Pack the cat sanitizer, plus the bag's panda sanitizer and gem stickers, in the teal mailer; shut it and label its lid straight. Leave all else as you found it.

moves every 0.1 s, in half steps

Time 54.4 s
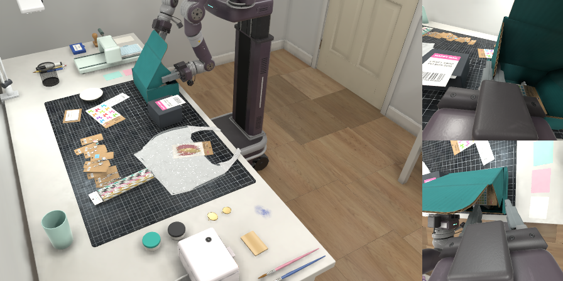C539 R435702679467582454438518577054e457586710 L445719628412510453453498588007e483647649

R559422470514438523500
R560428457515430527500
R553430455516428531500
R532436451518430533500
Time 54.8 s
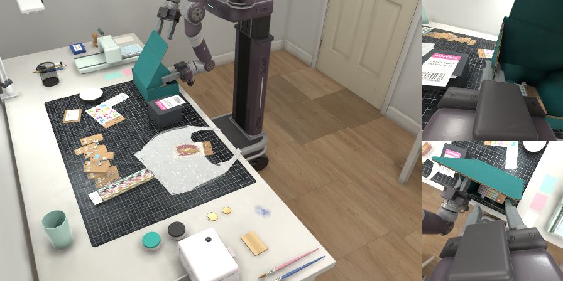C539 R446687672474582449409496541054e468572714 L446720628412510453453498588007e483648649

R506442445520432534500
R479448439519434537500
R464454436519436539500
R459458438519438539500
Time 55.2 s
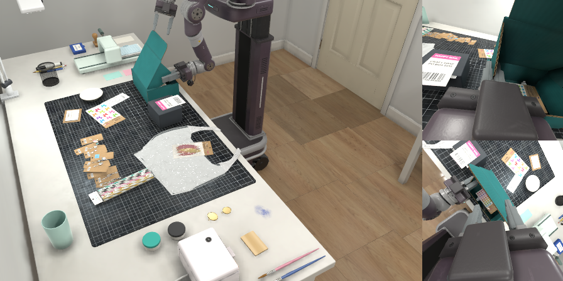C539 R443676659476583449406468492054e471566716 L446719628412510453453498588007e483647649

R460464444518444535500
R463496457512462526500
R474530475505480513500
R501548498
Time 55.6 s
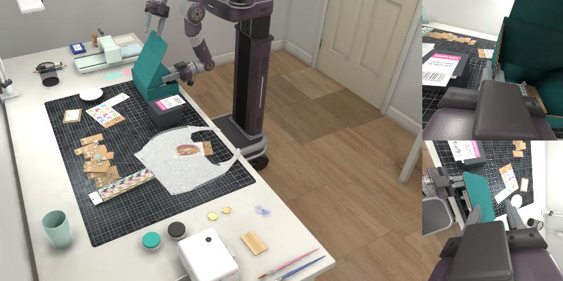C539 R436675650475583451420454462054e468569712 L446720628412510453453498588007e483647649

R526550514498498500500
R533552519
R527560518498500499500
R513570511
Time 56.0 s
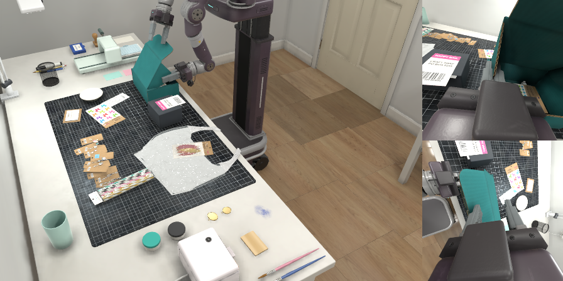C539 R441686652476583449421453461054e467576708 L446720628412509453453498588007e483648649

R499570502503502497500
R489558498511504493500
R486546495520506489500 L500498502
R487534497525506486500
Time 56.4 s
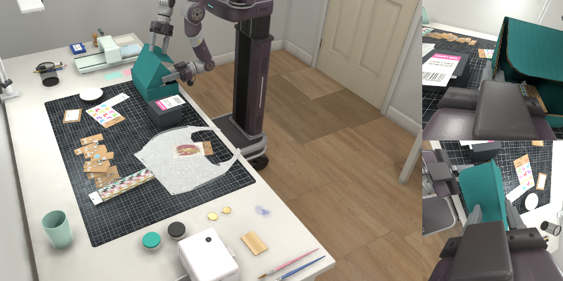C539 R439698651479588457417461460054e464585702 L446720628412510453453498588007e483648649

R489526496527506485500
R489520496527506485500
R491518496527506485500
R491518496525504486500
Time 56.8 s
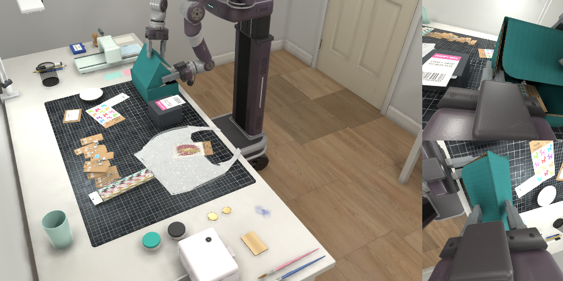C539 R437703650489597477412479457054e461590698 L445720628412510453452498588007e483647649

R491518496525504486500
R493516496526504488500
R493512496522502489500
R496508499513502493500
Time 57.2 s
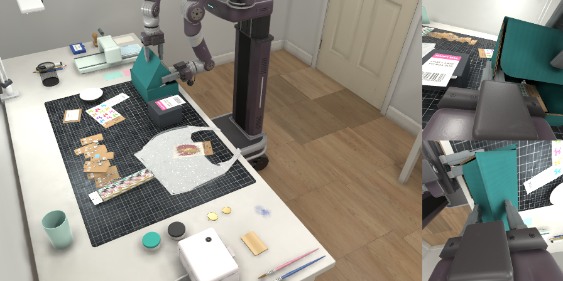C539 R435706649498600496410497456055e458598694 L445720628413511453452498588007e483647649

R498506500
hold
hold
L501498504502502500517
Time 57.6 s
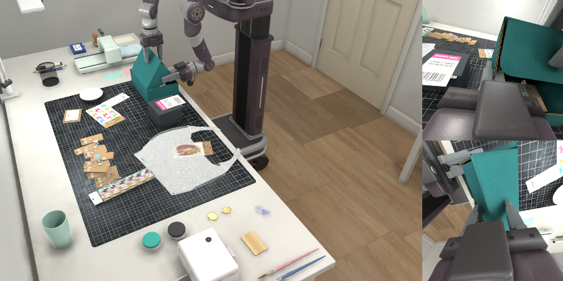C539 R435706649500600498410499456055e458600694 L445720628412510453452498588007e483647649

hold
hold
L500498502500500502500
hold
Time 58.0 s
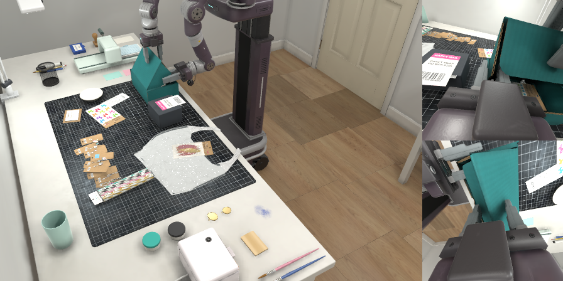C539 R435706649499600498410499456055e458600694 L446720628412510453453498588024e483647649

hold
L505496503
L521494511
L542494523
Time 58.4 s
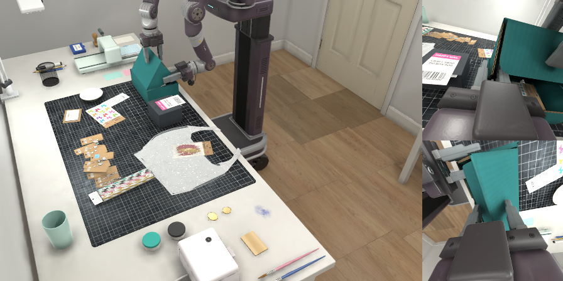C539 R435706649500600498410499456055e458600694 L447719629412510453453497588024e484647649

Re500502502 L562492535e530504515
Re500504502 L572490536500500498500e543500517
L568490525501504494500
L555494506504508489500
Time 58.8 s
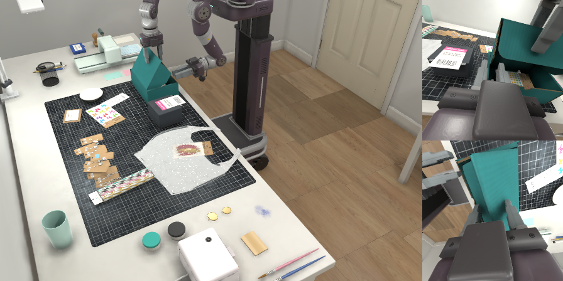C539 R435706649499600498410498456055e458600694 L461718636412513454454498589024e491647650

L536496479508512482500
L521496460509518475500
L509496451508520473500
L499498451508520473500
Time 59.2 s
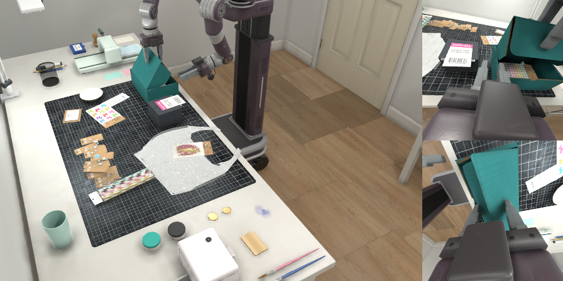C539 R435706649499600498410498456055e458600694 L466717628411529465463500593024e505637630

L465504455506514482500e505448485
L432512463502506491500
L420514476
L433514487
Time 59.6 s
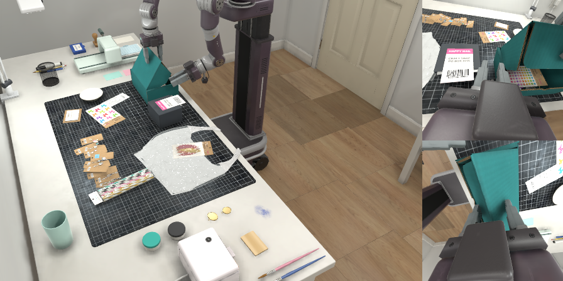C539 R435706649499600498410498456055e458600694 L455720620412537471469500595024e501631630

L455514502
L472516513
L484520512500500500500
L496520507
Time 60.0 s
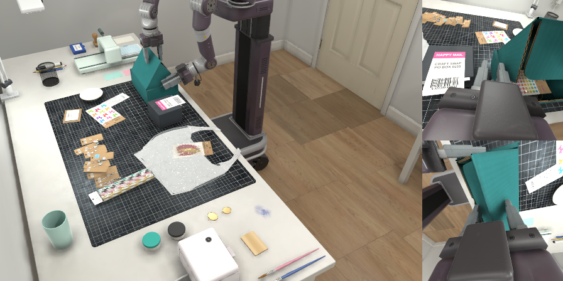C539 R435706649499600498410498456055e458600694 L448724621412537471469500595024e495634634

L501512504
L503506503
hold
hold
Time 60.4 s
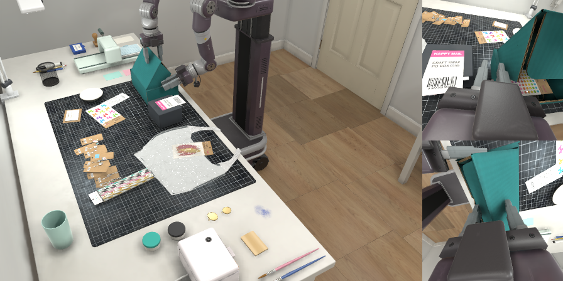C539 R435706649499600498410498456055e458600694 L448725621411536471469500595024e495636634

R503506505489498507500
R506514509478496511500
R509518512475494514500
R507518513475494514500
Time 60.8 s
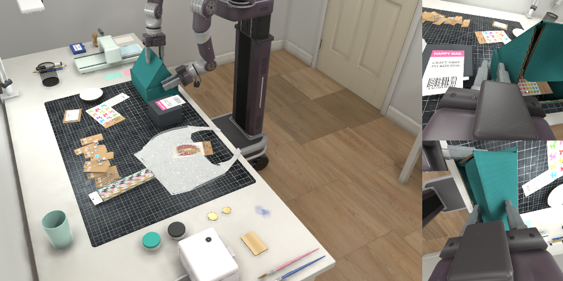C539 R436709650493599485412486455055e459597696 L448725621411536471469500595024e495636634

R509520512473496515500
R511520512473496515500
R511522514473496515500
R511522514473494515500
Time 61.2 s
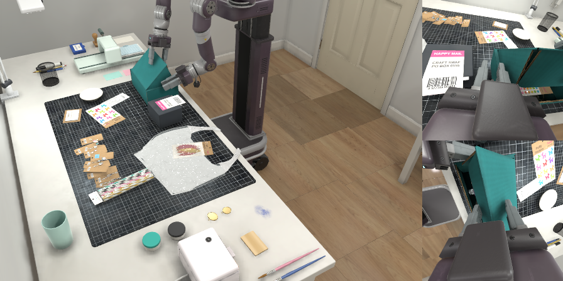C539 R438713651483592465416467456055e461597698 L448725621411536471469500595024e495636634

R511524514475494516500
R511522512477494516500
R513522511489498507500
R513522511503500497500
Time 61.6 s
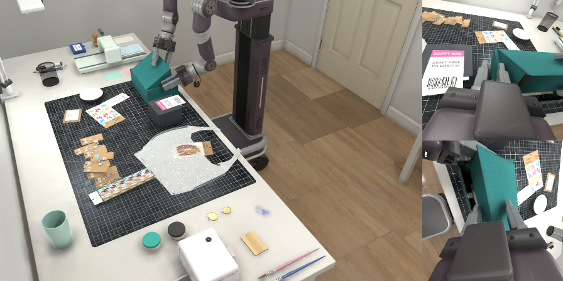C539 R441717653476583450422453459056e462603698 L448725621411536471469500595023e495636634

R512518509516504488500
R510512508523506484500
R510508508527506483500
R510508506529506483500
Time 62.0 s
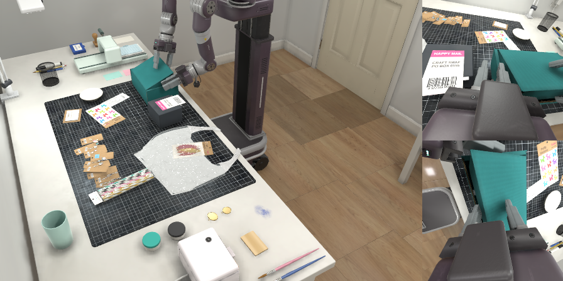C539 R442720654482591463417466456056e462602696 L447725621411536471469500595024e495636634

R510512506529506483500
R511514504529504483500
R511518504529504485500
R511520504528502487500
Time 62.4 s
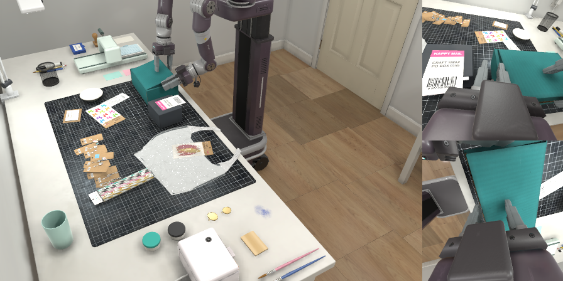C539 R444723655492598484412486454054e462605693 L447725621411536471469500595023e495636634

R509526504526502488500
R507528504522500489500
R505518503513500493500
hold
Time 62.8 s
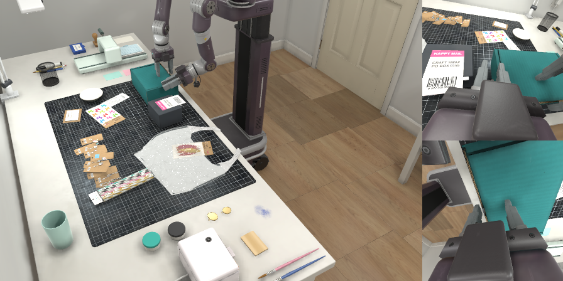C539 R445728655499600500411499454054e461613690 L447725621411536471469500595024e495636634

R501504504500500498500
hold
hold
R500482502 L504484499
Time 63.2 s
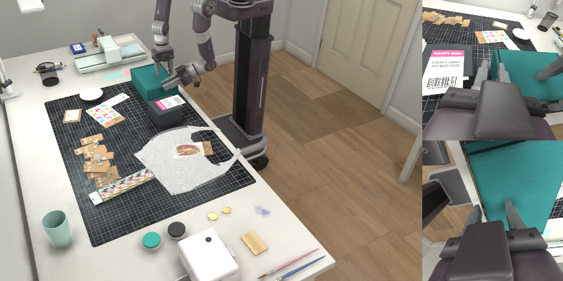C539 R445728655499600500411499454054e461613690 L448725621411536471469500595024e495636634

R499462506500502498486 L508464492
R492448518500516500500 L514444474
R484448537500530500500 L524442462498502499506
R472452554500546500500 L533450457488508491500
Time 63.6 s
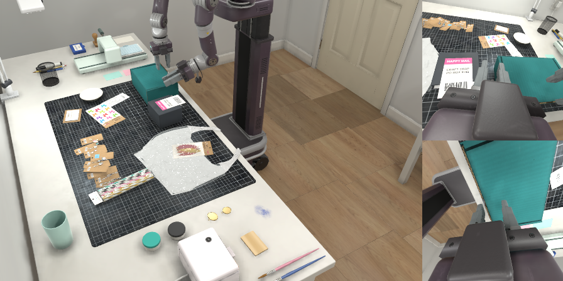C539 R443719659500600500407500464040e460603693 L451715616412538471469500595024e499625629

R462460566502560500500 L540462462475516481500
R458464576502566500500 L540480476467520475500
R456464576500568500500 L535496492464522471500
R456464576500568500500 L531504501462524470500
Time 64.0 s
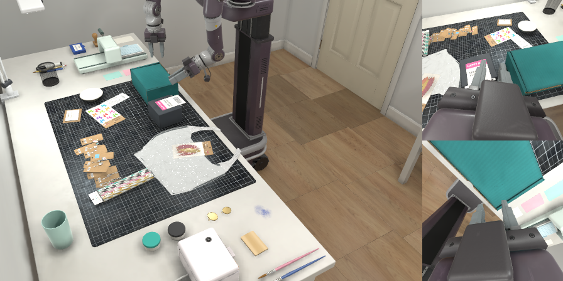C539 R435711673500600499400500509040e453593702 L459711610415546474484525596030e507616624

R456464576502566500500 L531504503462524468500
R458466576502566500500 L531504501462524468500
R459466571502564501500 L531504501462524470500
R469472559502552501500 L533504502462524470500
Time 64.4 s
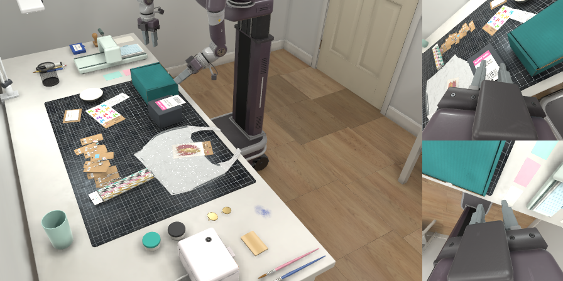C539 R426704689500600499416501554040e447585712 L465712610422557474509552585030e510610625

R477480542502536500500 L533502500462524470500
R488490526500520500500 L533502500462524470500
L533502499462524470500
L533502500462524468500
